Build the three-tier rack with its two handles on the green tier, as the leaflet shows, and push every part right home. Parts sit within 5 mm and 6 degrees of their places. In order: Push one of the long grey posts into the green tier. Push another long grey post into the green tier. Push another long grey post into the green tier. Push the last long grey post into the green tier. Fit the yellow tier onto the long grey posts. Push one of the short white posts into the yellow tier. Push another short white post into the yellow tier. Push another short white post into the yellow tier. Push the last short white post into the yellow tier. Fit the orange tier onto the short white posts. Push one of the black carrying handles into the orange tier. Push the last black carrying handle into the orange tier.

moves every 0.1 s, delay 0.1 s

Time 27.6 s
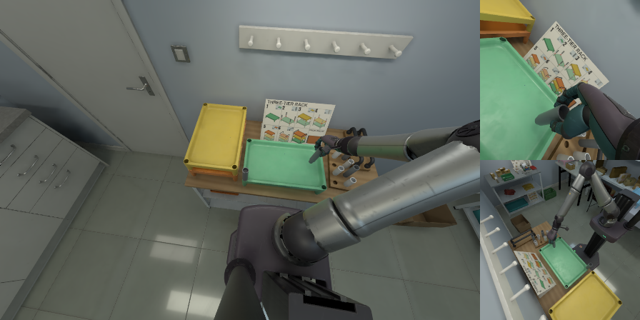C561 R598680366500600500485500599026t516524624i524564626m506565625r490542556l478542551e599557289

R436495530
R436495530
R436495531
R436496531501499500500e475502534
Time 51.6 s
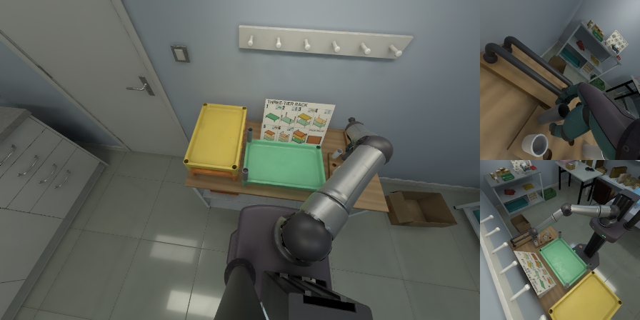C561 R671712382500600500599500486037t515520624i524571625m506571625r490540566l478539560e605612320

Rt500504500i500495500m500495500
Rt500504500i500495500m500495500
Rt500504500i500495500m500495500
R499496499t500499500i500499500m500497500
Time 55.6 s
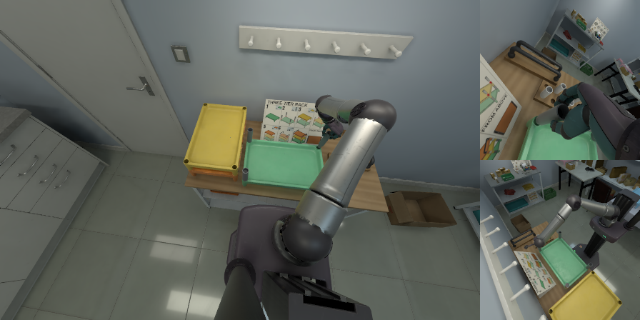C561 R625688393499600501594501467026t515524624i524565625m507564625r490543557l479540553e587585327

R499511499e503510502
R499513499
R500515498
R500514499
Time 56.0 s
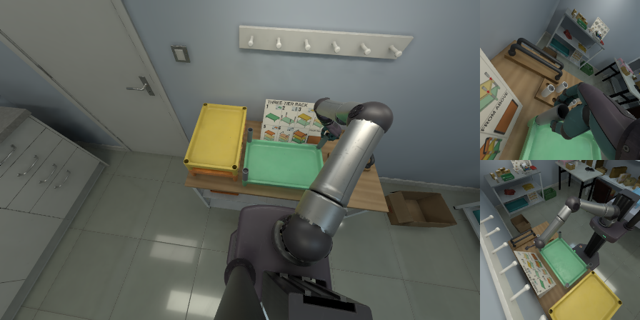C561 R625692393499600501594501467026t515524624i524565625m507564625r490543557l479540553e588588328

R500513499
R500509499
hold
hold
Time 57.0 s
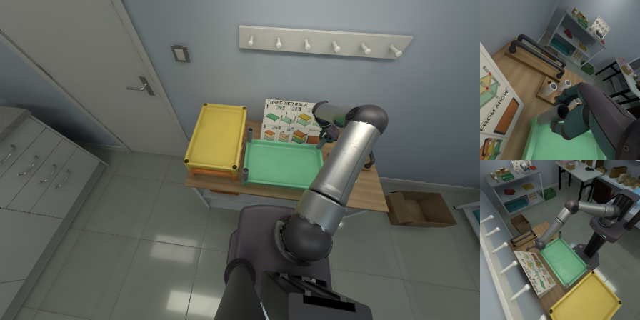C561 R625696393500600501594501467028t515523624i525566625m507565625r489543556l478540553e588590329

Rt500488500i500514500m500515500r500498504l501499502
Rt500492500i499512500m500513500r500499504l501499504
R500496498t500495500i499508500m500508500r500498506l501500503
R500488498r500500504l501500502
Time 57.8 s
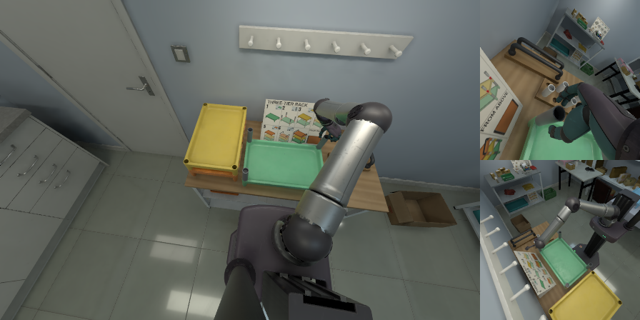C561 R625689393500600501594501467050t515514624i524580625m507579625r490541564l478539558e587584327

R500474499r500500501l501500501
R500485499r500499501
hold
hold
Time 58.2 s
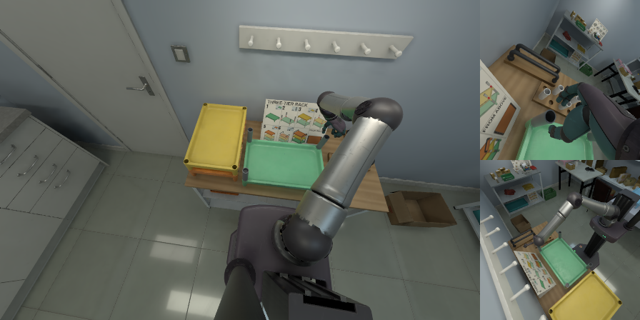C561 R625680393500600501594501467050t515514624i524580625m507579625r490541565l479539559e587580325

hold
Rr500500501
Rt500497501i500504501m500502501
Rt500489501i499511501m499508501r500497512l501499504
Rt500480500i498521500m498518501r498512541l501501526
Rt500478498i497520498m498523499r497541554l497524546
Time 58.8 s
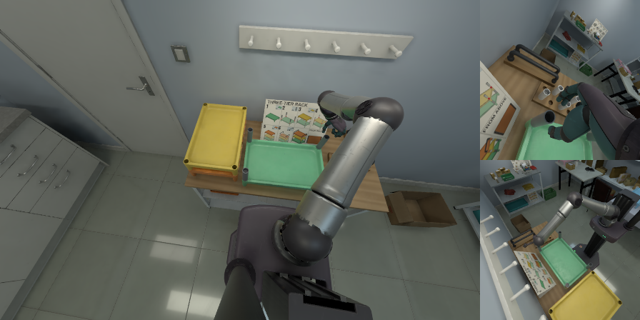C561 R625680393500600501594501467063t515508625i523587626m506584626r490538573l479538562e587580325

Rt500483498i498512499m498519499r498565541l491558540
Ri499507498r499549518l492563517
Rr501525501l494543497
Rr500512498l500515495
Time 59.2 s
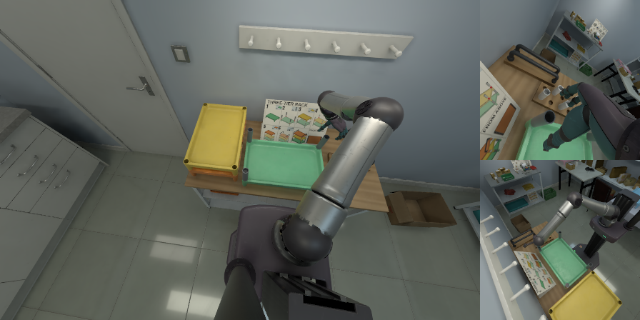C561 R625680393500600501594501467096t515488623i521605624m504606625r487597624l472595607e587580325

hold
R497498498t500512502i500490502m500493500r500496499l502497502
R488494494500499501500t500517502i500483502m500488500r500489499l501492504
R475491490499496501500m500488500r500489500l501491504
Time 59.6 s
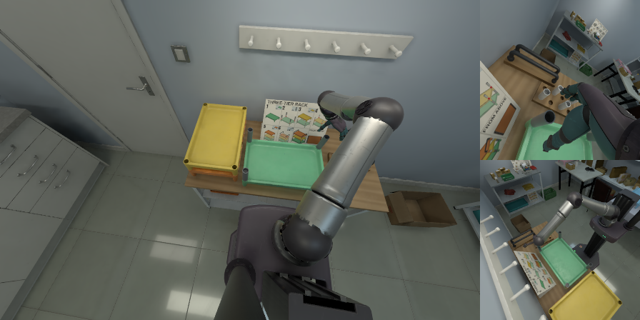C561 R625680392500600501594501467094t515493624i521601625m504603625r488601622l472601604e587580325

R458489484496491501500t500511500i500489500m500488500r500489500l500491504
R445490480493485501500t500509500i500490500m500488500r500488500l500490502
R437491478490477501500t500510500i500490500m500488500r500488500l500492501e481472493
R436492478487471501500t500504500i500497500m500490500r500495500l500494500e482474492
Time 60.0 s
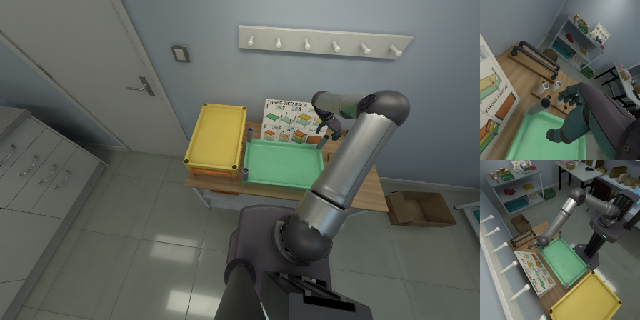C561 R612677388499600496598501478062t515509625i521584626m504587625r488586622l473588609e582570322

R440493479485466501500t500502500i500496500m500495500r500495500l500495500e483479494
R445494481483464500500t500502500m500497500e483482496
R450495484482463500500e484486497
R454496485482462499500t500500499e485489498
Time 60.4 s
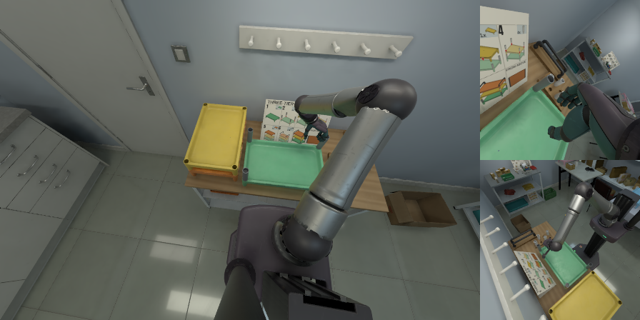C561 R592675381503598479599500516051t515513625i521579626m504579625r488580622l472581609e576563320

R456497486482462499500t500507499i500496499m500497499
R458496486482463498500t500503499i500498499m500498499
R458496486482463497500t500501500i500501500m499500500
R458496486482463495500m500501500e484494502
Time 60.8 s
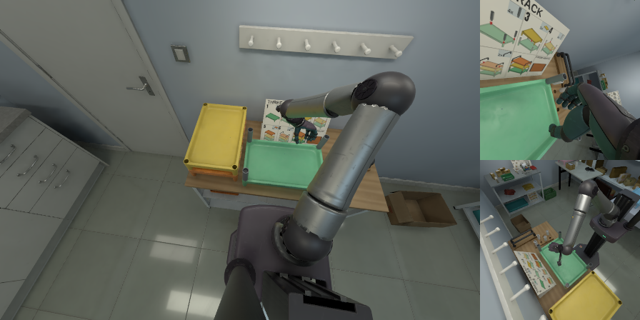C561 R578674376517591463583506555044t515518624i521576625m504577625r488579622l473581609e571560320

R458497485482463495500
R457497485482463494500t500499500m500501500
R458497484482463493500
R457497484483463492500
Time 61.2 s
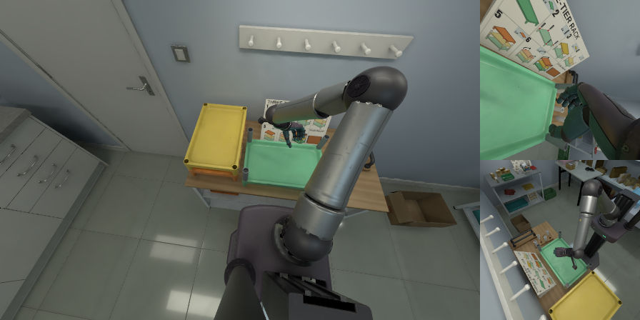C561 R565672371540581457554517583048t515516624i521578626m504578625r488579622l473581609e565558320

R457497483483464491500e480498505
R458497482483464491500e481500505
R458498482483464490500e480500506
R458498482483464489500e477500506
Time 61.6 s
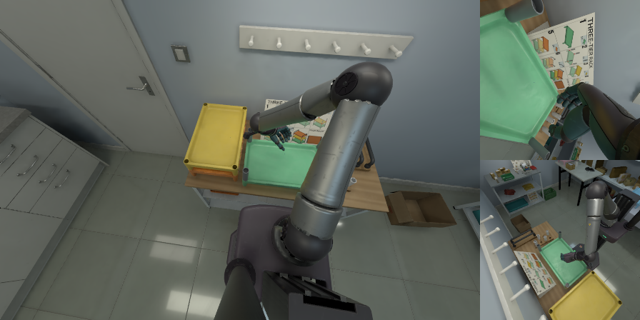C561 R552671366565568465518531593048t515516624i521578626m504579625r488579622l473581609e558557322

R458498481484464488500e475501506
R458498480484464488500e475502505
R460497480485464487500e474502505
R460497480485464486500e473502505
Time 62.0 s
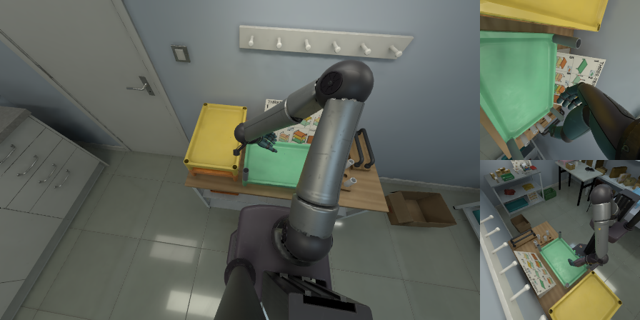C561 R538670361584552485485548586048t515516624i521578626m504579625r488579622l473581609e550557324

R460497480486464485500e471503505
R460498480486464484500e470505504
R461498480487464483500e469505503
R461498479488465483500e469506503
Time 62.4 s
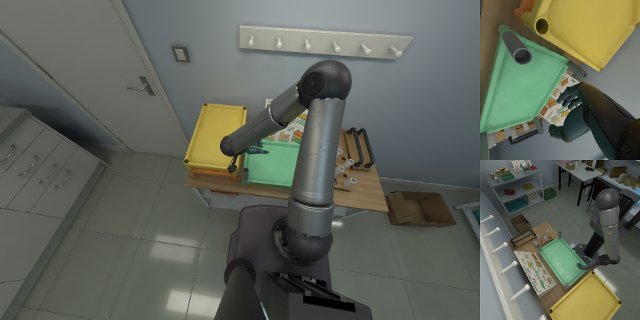C561 R525668356592537515463566566048t515516624i521578626m504579625r488579622l473581609e540559325

R462498479489465482500
R462500479489465482500
R463501479490465481500
R463502480491465480500
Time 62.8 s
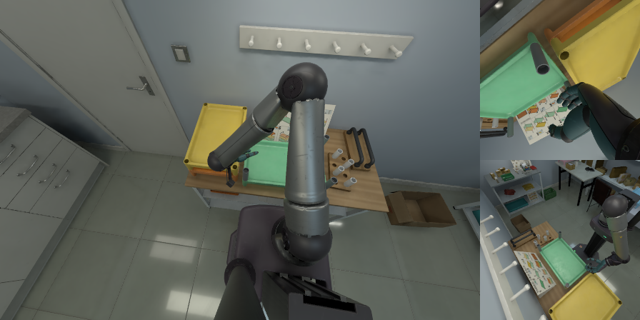C561 R512668351585522548457581539048t515516624i521578626m504579625r488579622l473581609e529561326

R464503480492465480500e466512500
R464506480493465479500
R463511479493465479500
R460516479494466478500
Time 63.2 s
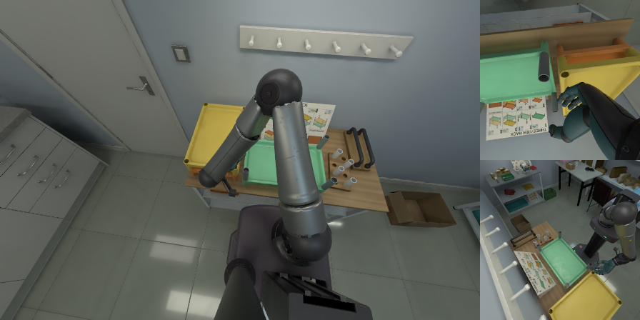C561 R498669346563510577467593515048t515516624i521578626m504579625r488579622l473581609e517565325

R456522478495466478500
R453529478497468479500e448536497
R456539479498472482500e448544497
R463548482499477485500e451551497
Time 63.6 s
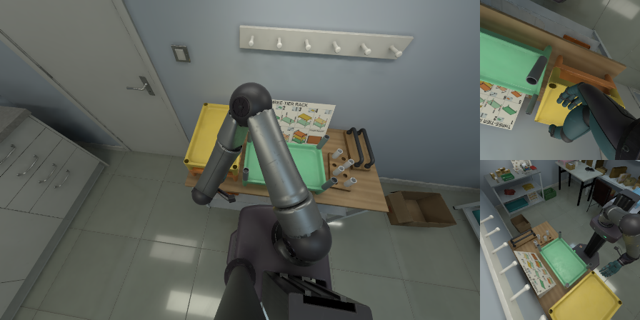C561 R482676340531503595489599500048t515516624i521578626m504579625r488579622l473581609e501575325

R476555488499485490500e459554498
R487556492499491494500e468552499
R496547496e479543500
R500534498e487531500
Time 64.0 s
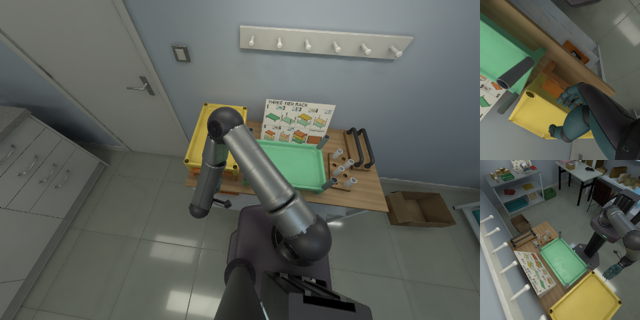C561 R473694336515501599501600499048t515516624i521578626m504579625r488579622l472581609e489593324

R501519499e494517500
Re498508501
hold
hold
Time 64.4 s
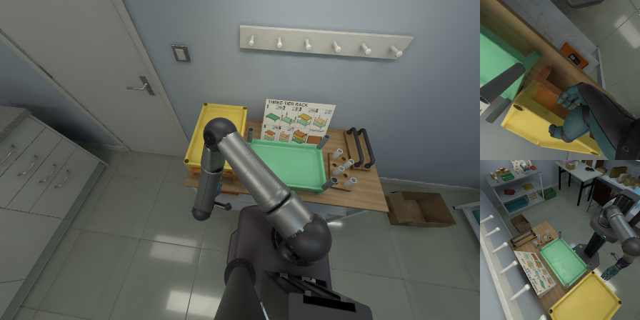C561 R473701336514502599501600498048t515516624i521578626m504579625r488579622l472581609e487597324

hold
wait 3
R502499499
R503499499
hold
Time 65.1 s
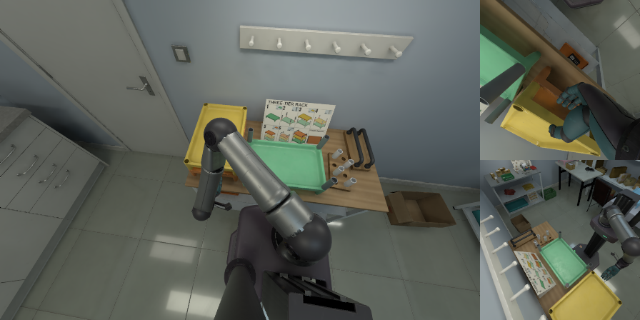C561 R473701336514502599501600498048t515516624i521578626m504579625r488579622l472581609e487597324

hold
hold
R501500501t500501500i500498499m500499500r500499500l500499500
R502500509t500504500r500498500l500498500
R504500519t501511499i500494499m500498500
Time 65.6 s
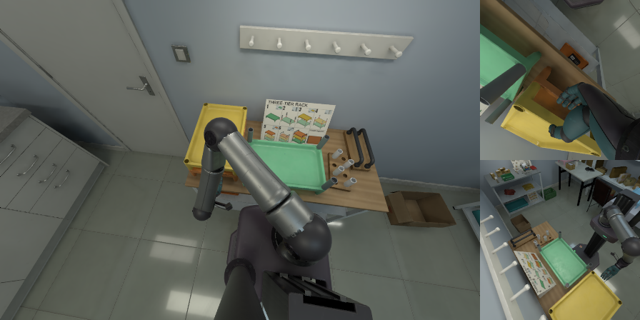C561 R474701337514502599501600498046t515516624i521577625m504578625r488578622l472580609e488597325

R505499526t500504500i500498500m500499500r500499500
R506499530t500497500i500501500
R505500530i500503501
R505500530e515497510
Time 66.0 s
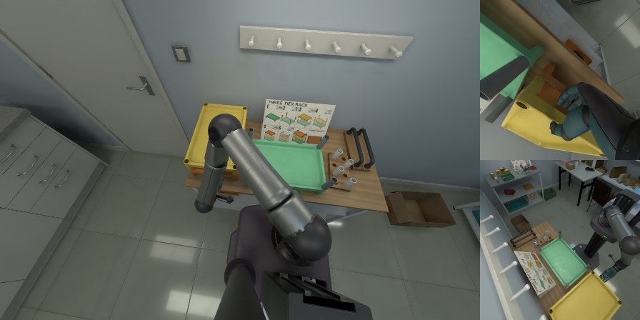C561 R475701346514502599501600498043t515518624i521576625m504577625r488577622l472579609e492594327

R505499530
R505499530
R505499526
R504499520
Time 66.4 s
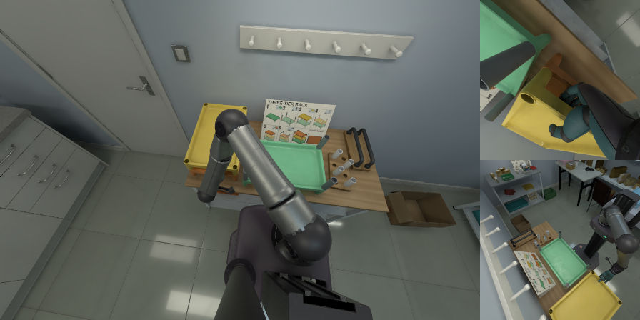C561 R477701356514502599501600498046t515517624i521577626m504577625r488577622l472579609e496593330

hold
R502499505
hold
hold
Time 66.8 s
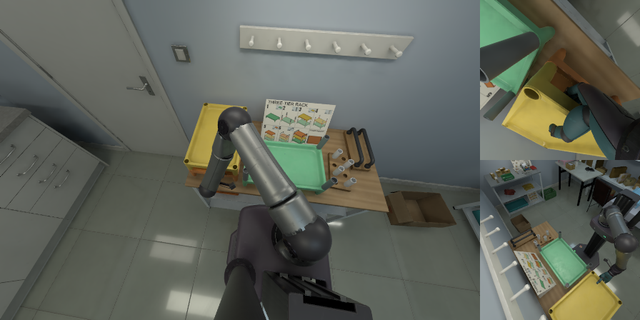C561 R477701360514502599501600498046t515517624i521577626m504577625r488577622l472579609e498593330

hold
Rt500505501i500494500m500496501r500495500l500495500
hold
Rt500505500i500494500m500495500r500495500l500495500
Rt500506500i500494500m500494500r500495500l500495500
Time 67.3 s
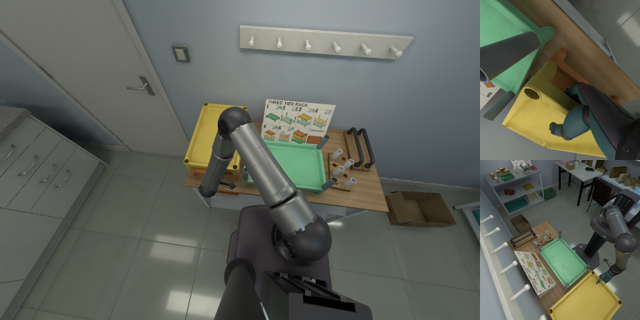C561 R477701360514502599501600498036t515521625i521571626m504573626r488573622l472574609e498593330

Rt500506500i500494500m500494500r500495500l500495500
Ri500494500m500495500r500495500l500495500
Rt500505500i500494500m500494500r500495500l500495500
Rt500506500i500494500m500494500r500495500l500495500
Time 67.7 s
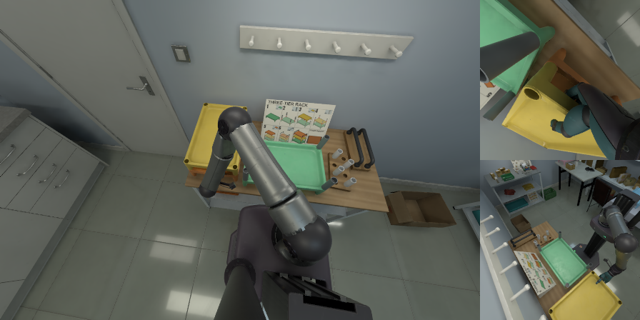C561 R477701360514502599501600498024t515527625i521565626m504566626r488567622l472568609e498593330

Ri500499500m500494500r500495500l500495500
Rt500506499i500500499m500499499r500495500l500495500
Rt500506499r500495500l500495500
Rr500499500l500495500
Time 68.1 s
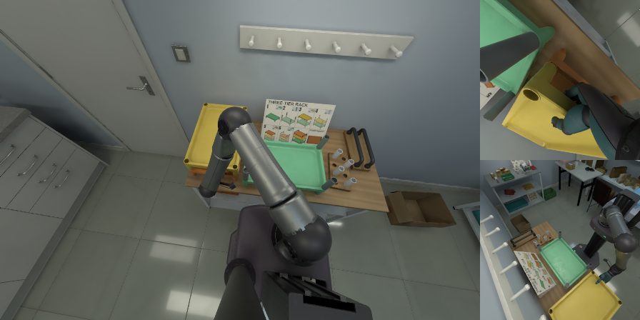C561 R477701360514502599501600498015t515534624i521564625m504564625r487562622l472562609e498593330

Rt500503500r500500499
Rt500503500l501500500
hold
Rt500503500
Rt500503500
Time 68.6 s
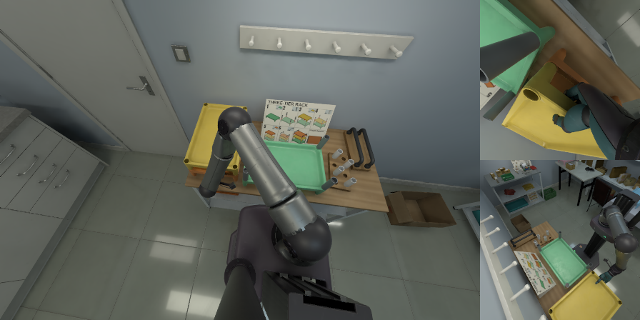C561 R477701360514502599501600498011t515539624i521564625m504564625r487563622l472562610e498593330

Rt500499500
Rt501514495i499491498m501496499r500498499l500498499
Rt503528486i499483495m501491497r500495499l500497499
Rt505536478i499478491m501488495r501494498
Rt504528483m500488495r501493498l501496499
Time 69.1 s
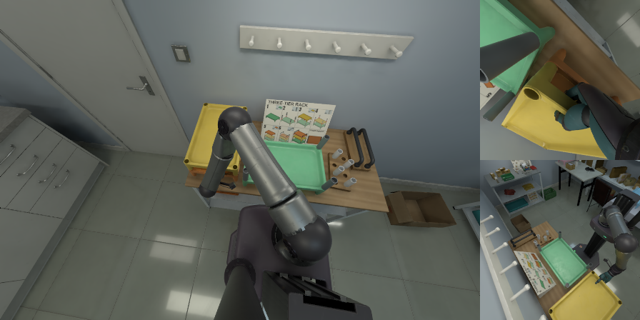C561 R477701360514503599501600497000t516549620i521562625m504563625r487563621l472562609e498592330

Rt504524486i499478491r501493497
Rt503524486i499479491
hold
hold
hold
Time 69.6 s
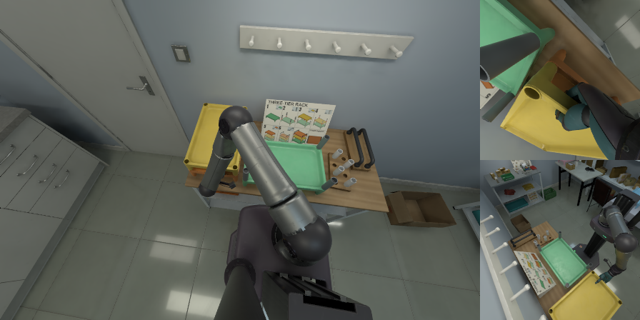C561 R477701359514504599502600496000t516549620i520562625m504562624r488562621l472562609e498592331

R500498499
Rt503523487
hold
hold
Rl501500501
Rl501501501
Rm501488495l502501501
R501498499l502499500
Rl501498499
Rl499498498
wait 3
R501490499
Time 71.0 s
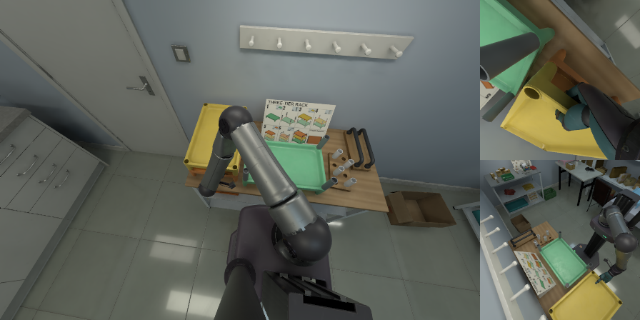C561 R477701359514504599501600496000t516549620i520562625m504562624r488562621l473563608e498592331

R501482499
R500474499e506482497
R501470499504500501500
R501463499
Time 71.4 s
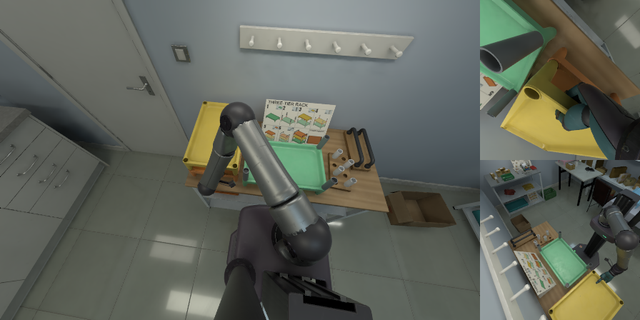C561 R477695359514504599501600496000t516549620i520562625m504562624r488562621l473563608e501586330

R501456499
R502447497503501501500
R502440495503504500500e519455483
R502434491503509500500
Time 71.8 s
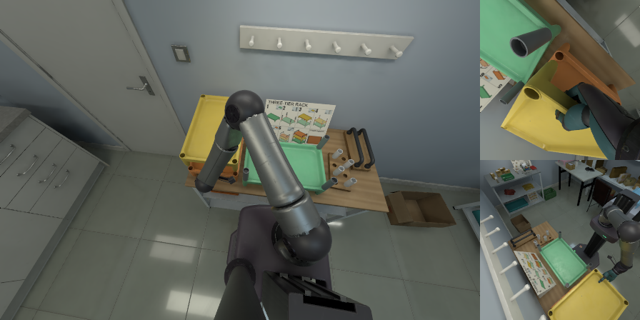C561 R477679359515504599501600496000t516549620i520562625m504562624r488562621l473563608e506572325

R500432488503514500500l500499501
R496436486503519501500l500497501
R493442486503523501500l500495501
R491451487503526500500e495489487
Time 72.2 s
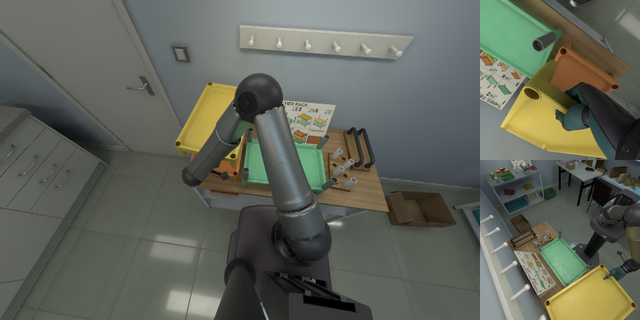C561 R477658355532504595500600496000t516549620i520562625m504562624r488562621l473562610e511559318

R493459489503527500500
R497472492503527500500l501497499
R503482494503527500500
R507491496503527500500
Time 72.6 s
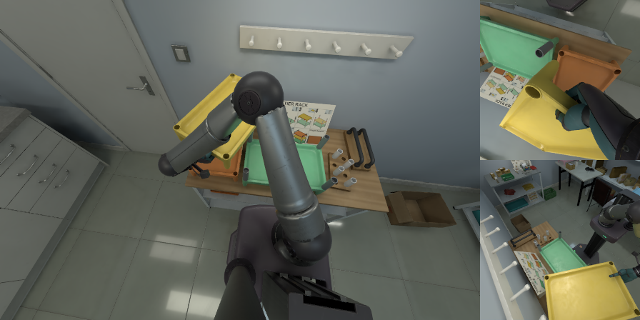C561 R476647352560504580499600496000t516549620i520562625m504562624r488562621l473561610e509559316

R511495498503526499500
R513498501503526499500
R516498504502526499500
R518498507502527499500e499516514
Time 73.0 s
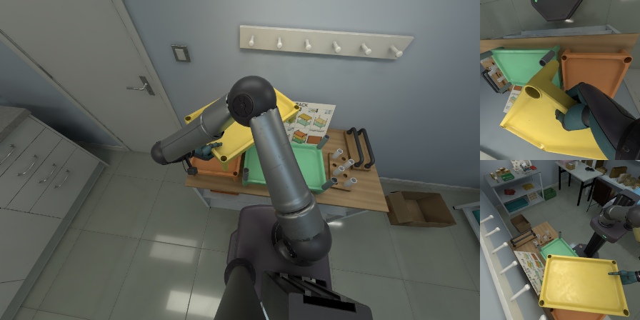C561 R481646351581504559498600497000t516549620i520562625m504562624r488562621l473561610e507562318

R520498510502526499500
R523499513503526498500
R526499515503526498500
R529499516503527497500
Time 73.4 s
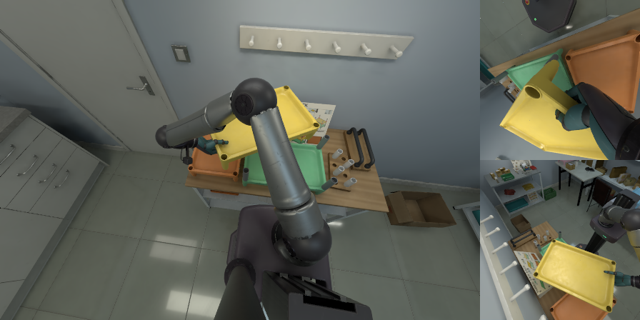C561 R488646354595504532497600498000t516549620i520562625m504562624r488562621l473561610e510566323

R533499517502526497500e509509511
R542501517502526497500e512504508
R550504515502525497500e519501508
R554514508502521498500e522502510
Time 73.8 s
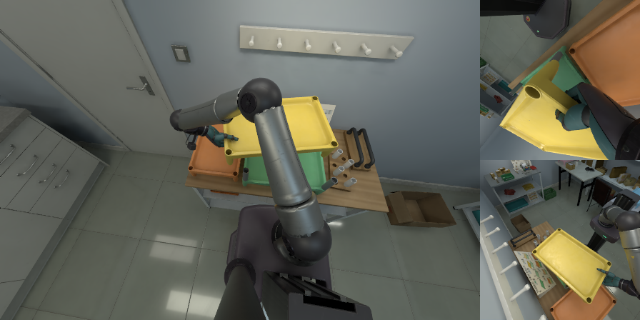C561 R501647359600503502497600499000t516549620i520562625m504562624r488562621l473561610e514568326

R552523501502515498500e523504511
R543528494501509498500e518505510
R533527492e511506508
R521523493e504507506
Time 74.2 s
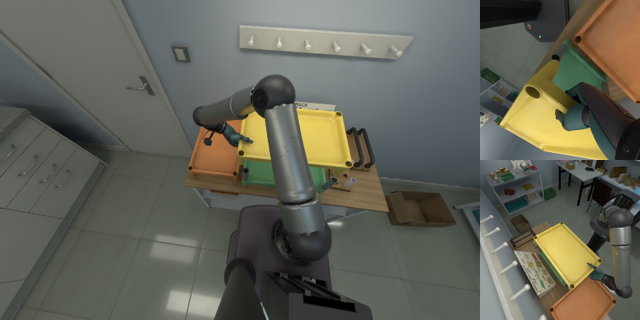C561 R516656358599503488497600500000t516549620i520562625m504562624r488562621l473561610e521569330

R512518495e500508505
R505511497e498507503
Re497505502
hold
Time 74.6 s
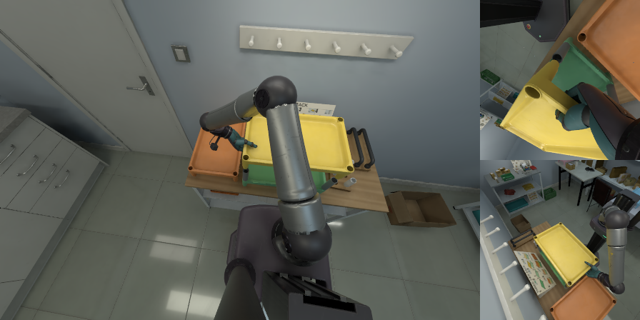C561 R518660357599503488497600500000t516549620i520562625m504562624r488562621l473561610e522570331

hold
R501499498500500497500
hold
hold
R502498499500500497500
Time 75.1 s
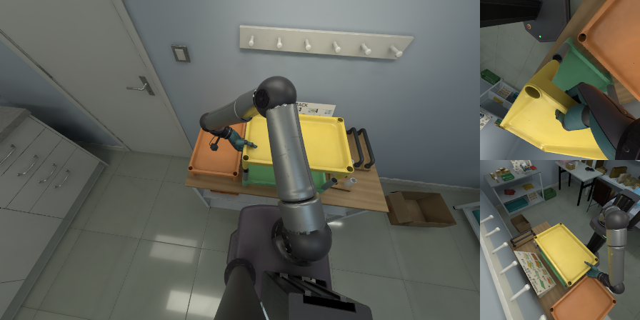C561 R518661357599503488497600500000t516549620i520562625m504562624r488562621l473561610e522571331

hold
hold
R502501499
R502503499500500498500
R503505499499500498500
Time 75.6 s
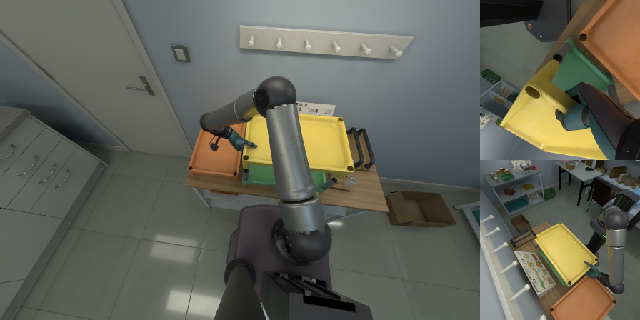C561 R519661357599503488497600499000t516549620i520562625m504562624r488562621l473561610e522571331

R503504500499500499500
R503504500499500499500
R503503500499500499500
R503504499499500499500
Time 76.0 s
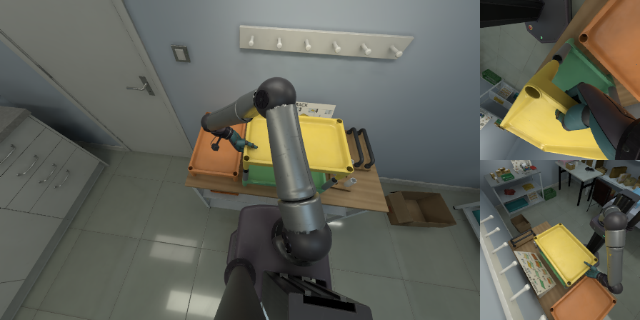C561 R519663358599504488496600497000t516549620i520562625m504562624r488562621l473561610e523572332

R503504499
hold
hold
hold
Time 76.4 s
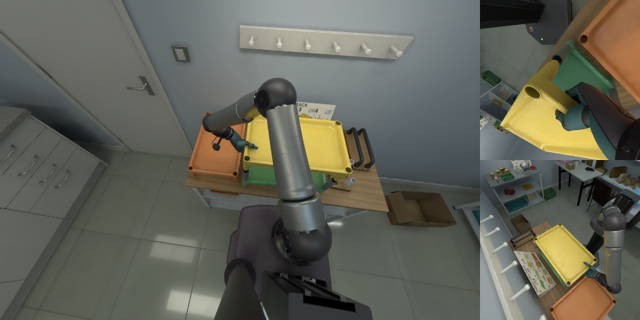C561 R520664358599505488495600496000t516549620i520562625m504562624r488562621l473561610e523573333

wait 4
R502499498
hold
hold
R501499499
hold
hold
hold
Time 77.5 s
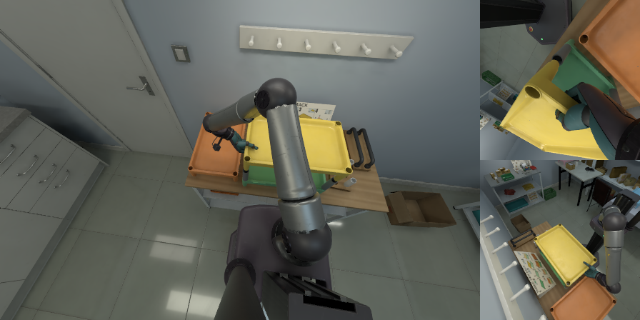C561 R520665358599505488495600496000t516549620i520562625m504562624r488562621l473561610e523573333

R501502499
R500506499
R500509499
R500509499
R500508498
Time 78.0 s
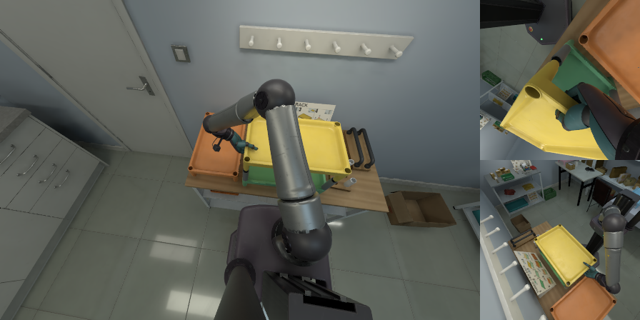C561 R520667358599505488495600496000t516549620i520562625m504562624r488562621l473561610e522575333

R501507497
R501507497
R501507498
R501508499
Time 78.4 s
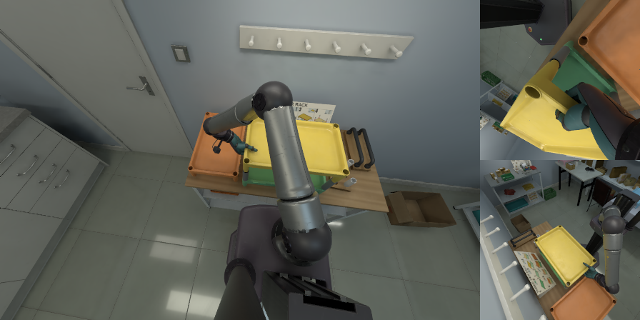C561 R520670357599505488495600496000t516549620i520562625m504562624r488562621l473561610e522577334

R501509499
R501510499500500497500
R501510498500500496500
hold
